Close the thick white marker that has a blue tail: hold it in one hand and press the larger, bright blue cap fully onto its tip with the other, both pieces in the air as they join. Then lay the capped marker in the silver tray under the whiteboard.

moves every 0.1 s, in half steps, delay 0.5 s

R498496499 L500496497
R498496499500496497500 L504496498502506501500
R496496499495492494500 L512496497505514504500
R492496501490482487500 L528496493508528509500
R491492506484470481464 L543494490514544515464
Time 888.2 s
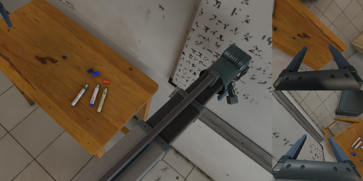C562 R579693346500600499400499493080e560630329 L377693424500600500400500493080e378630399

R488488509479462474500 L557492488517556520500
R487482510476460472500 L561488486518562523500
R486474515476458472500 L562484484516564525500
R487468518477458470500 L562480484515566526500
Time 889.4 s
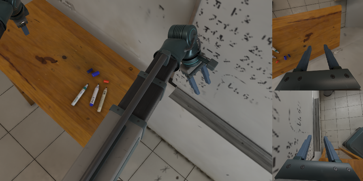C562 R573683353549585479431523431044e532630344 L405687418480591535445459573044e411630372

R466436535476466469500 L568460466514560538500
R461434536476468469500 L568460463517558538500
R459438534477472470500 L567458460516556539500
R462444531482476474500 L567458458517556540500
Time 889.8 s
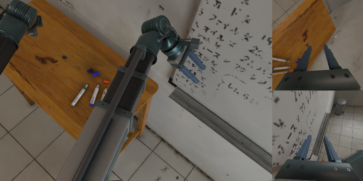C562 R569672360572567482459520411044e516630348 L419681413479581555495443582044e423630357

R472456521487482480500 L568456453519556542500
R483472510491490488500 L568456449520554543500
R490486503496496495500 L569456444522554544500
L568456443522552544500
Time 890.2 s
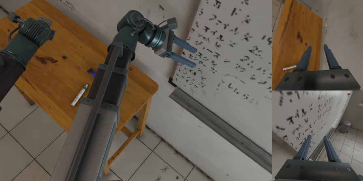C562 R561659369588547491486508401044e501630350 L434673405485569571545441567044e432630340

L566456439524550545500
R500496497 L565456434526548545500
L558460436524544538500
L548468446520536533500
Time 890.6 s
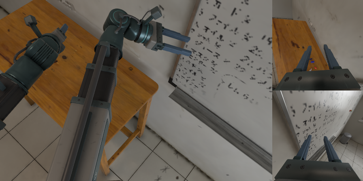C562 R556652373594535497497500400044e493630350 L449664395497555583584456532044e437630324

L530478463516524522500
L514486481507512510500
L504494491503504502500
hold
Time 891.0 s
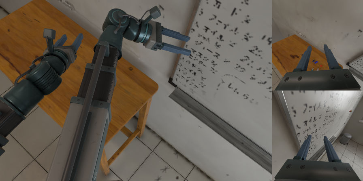C562 R556652373594535498497500400044e492630350 L463655382513541590599485492044e440630308

hold
L498498499500500500500
hold
hold
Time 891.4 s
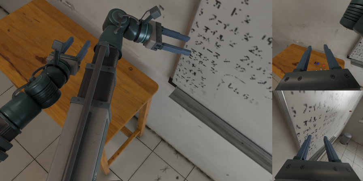C562 R556652373594535498497500400044e492630350 L469652375522535591597500477044e439630299

R498496496
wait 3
R498498499 L498498499
R498504499e500508497 L498504499e500508500
R500512497e500516497 L498512499e500516500
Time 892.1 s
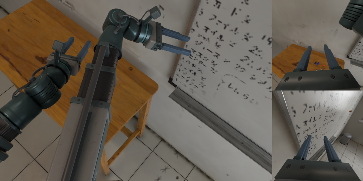C562 R556652373594535497497500400044e492630350 L469652375522535591597500477044e439630299

R498520496e500526497 L498522499e498526499
R498528496e500532497 L500528497e498532499
R498534499e498538499 L500536497e498538499
R498540499e500542500 L498542499e500542500
R498548499e501544498 L498548499e499544502
R500554497e503544500 L497554498e500544503
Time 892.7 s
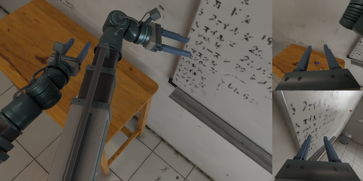C562 R556654373594535497497500400044e492631350 L469654376522535591597500477044e439631299

R500550497e501544498 L498552496e499544502
R498548499e501544498 L500548497e500544500
R498544499e498544499 L500544497e500544500
R498546499e500544497 L498546499e500544500
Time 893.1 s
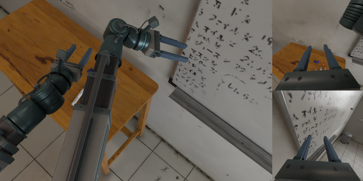C562 R556662373594535498497500400044e492639350 L469663376522536591597500477044e439639299

R497546498e500544497 L498546499e499544502
R498546499e500544497 L498546499e500544500
R500544497e501544498 L500546497e500544500
R500544497e501544498 L500546497e500544500
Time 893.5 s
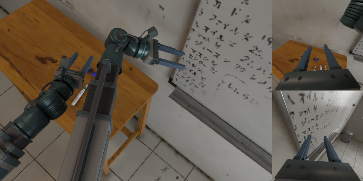C562 R556673373593536497497500400044e493649350 L469673375522537590597500477044e439649300

R498546499e500544497 L498548499e500544500
R498548499e500544500 L498548499e499544502
R498548499e501544498 L498548499e500544500
R500546497e500544497 L500548497e500544500
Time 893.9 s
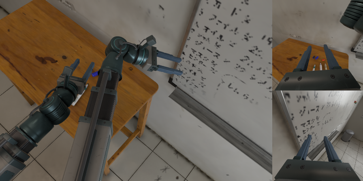C562 R556683373593536498497500400044e493659350 L469683376522537591597500477044e439659300

R500546497e500544497 L500548497e500544500
R498546499e500544497 L498546499e500544500
R498546499e498544499 L498546499e499544502
R498546499e500544497 L498546499e500544500
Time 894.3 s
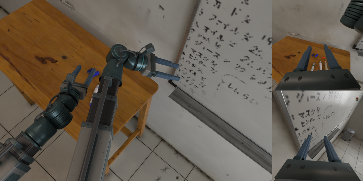C562 R556693373593536498497500400044e493669350 L469693376522537590597500477044e439669300

R500544497e500544497 L500546497e500544500
R498546499e500544497 L500548497e500544500
R498544499e498544499 L498546499e500544500
R498544499e500544497 L498544499e500544500
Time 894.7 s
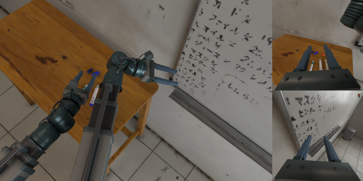C562 R556703373593536498497500400044e493679350 L469703376522537590597500477044e440679300

R500546497e500544497 L498546499e500544500
R500548497e501544498 L500548497e500544500
R498546499e500544497 L498548499e500544500
R498544499e498544499 L498546499e500544500
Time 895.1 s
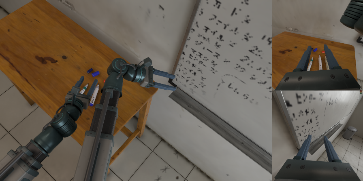C562 R556713373593536498497500400044e493689350 L469713375522537590597500477044e440689300

R498544499e498544499 L498544499e498544499
R498540499e498544499 L500540497e498544499
R498534499e497544498 L500534497e498544496
R500524497500500497500e498534499 L498526499e498534499
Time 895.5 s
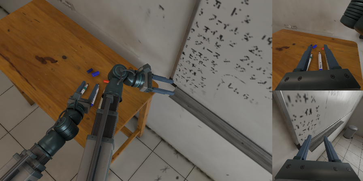C562 R556723373593536498497500400044e493699350 L469723375522537590597500477044e440699300

R500516497e500522497 L498516499e498522499
R498508499e500512497 L498508499e500512500
hold
hold
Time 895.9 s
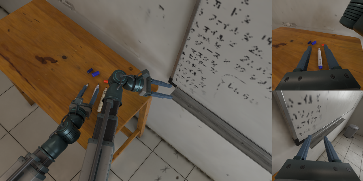C562 R556733373593535498497500400044e493709350 L469733375522536591597500477044e439709300

R500496497 L500506500496500502497
L502520501490500503500
L503536502482500504500
L504550505474498505500
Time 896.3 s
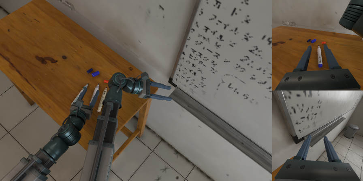C562 R556736373594535497497500400044e492714350 L469736375522535591597500477044e439714299

L505554504472500507497
L504548501474502505500
L501532498482500504497
L500518497489500502500
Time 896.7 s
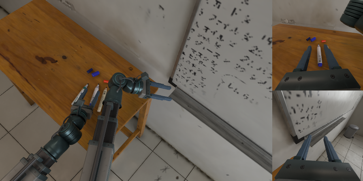C562 R556736373594535497497500400044e492714350 L470739376521540589597500477042e440714300

L500508497494500501497
hold
L498502499499500502497
hold
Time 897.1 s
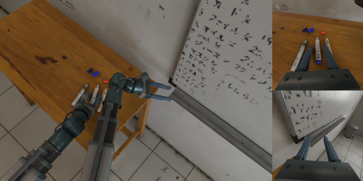C562 R556736373594535497497500400044e492714350 L471750377519557580597500476035e443714307

L496502499499500502497
hold
L496502499499498502497
hold
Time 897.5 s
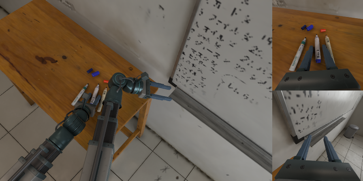C562 R556736373594535497497500400044e492714350 L471752377519559578597500476032e443714308

L494502498499500502497
hold
L496502499499498502497
L496502499
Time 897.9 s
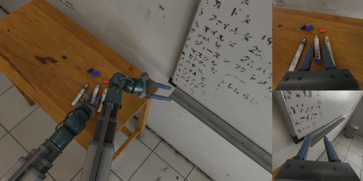C562 R556736373594535497497500400044e492714350 L471751376519559578597500476028e443714308

L494502501497498500497
hold
L496502499499500502497
hold
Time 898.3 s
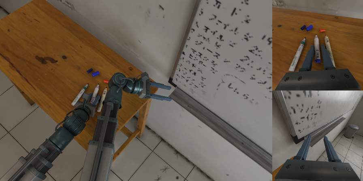C562 R556736373594535497497500400044e492714350 L471751376519559578597500476025e443714308

L496502499499498502497
hold
L496502499499498502497
hold
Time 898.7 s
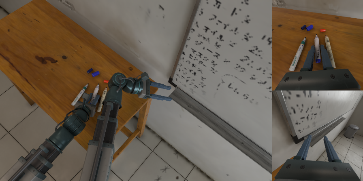C562 R556736373594535497497500400044e492714350 L471752376519559578597500476021e443714308

L494502501497500500497
hold
L494502501499498502500
hold
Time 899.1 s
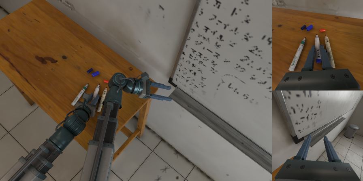C562 R556736373594535497497500400044e492714350 L471751376519559578597500476017e443714308

hold
R495496506506500499500 L494494501503498500500
R489492514511500498500 L494484501508498499500
R484486525521500496500 L493464502518498496500
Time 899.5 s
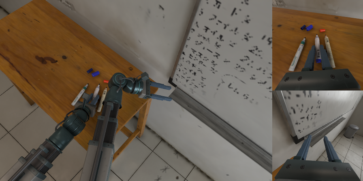C562 R556736373594535497497500400044e492714350 L471751376520559578597500476017e443714308

R478482536529498494500 L492448504526498492500
R472480544535498494500 L481440516528496486500
R469478544536498495500 L466440529526492479500
R466478545536498495500 L442444544522490474500
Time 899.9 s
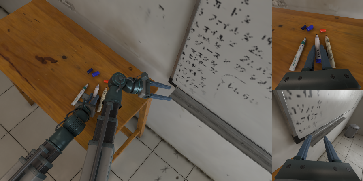C562 R555736374594534498497503400044e492714350 L471751377519558579597500477017e443714308

R464478545538498496500 L426446552519488472500
R464478545540498497500 L415448554518486469500
R464478545540496497500 L412448551517488468500
R462478544538494499500 L406448545517490468500
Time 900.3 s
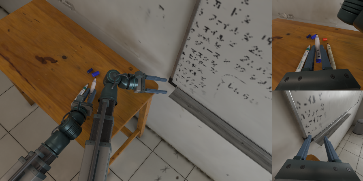C562 R551733382595529506499524403044e488714353 L468741379520542588598496479017e440714304

R460478543537494500500 L403450540517490468500
R459480542537494500500 L400450533516492469500
R457478540537494500500 L400452527516494469500
R460480537534494501500 L406454519515496474500
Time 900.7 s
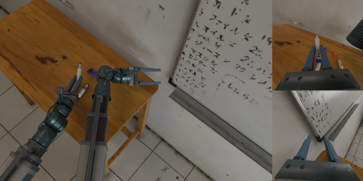C562 R543729392596523515501551414044e482714357 L452730391520525595596477486017e429714309

R461482536533494502500 L414458515514496475500
R459484532528492503500 L430458517514502478500
R454486531523490502500 L452456521516510482500
R448492523509490502500 L487458530515520486500
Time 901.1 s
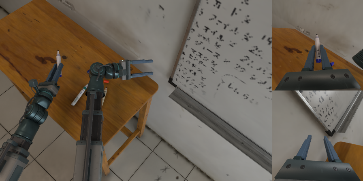C562 R534725402595517525505573432044e475714360 L431720399518510598589456488017e414714314

R445500514491492498500 L527464538514528491500
R442508504478490496500 L552472541511532496500
R441512498469490494500 L561480538507536498500
R441514496465488494500 L562490531503538500500
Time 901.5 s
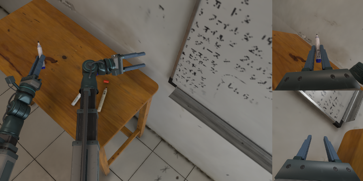C562 R526722410594512533507586450044e469714363 L415712404519496598580442482017e401714317

R440514497463488492500 L558500526499538502500
R442514494463488492500 L554510521494538501500
R443514492466488492500 L550516517490538503500
R442514491466486492500 L544524515486536505500
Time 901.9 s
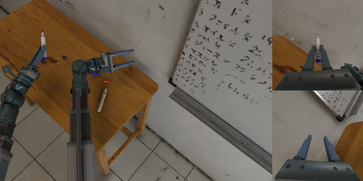C562 R513723413591514539512582444044e460714364 L422706412538486591570440461017e396714328

R443514490464486491500 L536530512484534505500
R443514490466486492500 L530534507482532507500
R443514490466486492500 L526540505478532509500
R444514488467486490500 L520542503476530509500
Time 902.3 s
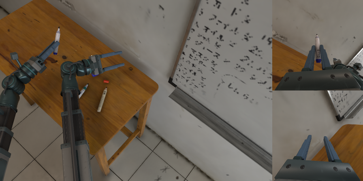C562 R501727412589520542522563425044e451714361 L434707418562488577557439444017e394714343

R445514486467484490500 L512544501474528511500
R446514485467484490500 L506546499474526511500
R448514483467484490500 L502548497473524512500
R454512485472486491500 L496548495472522514500
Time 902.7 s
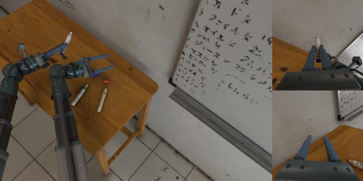C562 R488730410585525546533540415044e442714358 L442714420580499560545434439017e391714356

R462508487478488493500 L491546496470520513500
R474504491485492496500 L489540494473516512500
R489502494 L489532494479512512500
R497498498498500499500 L491520496484508508500
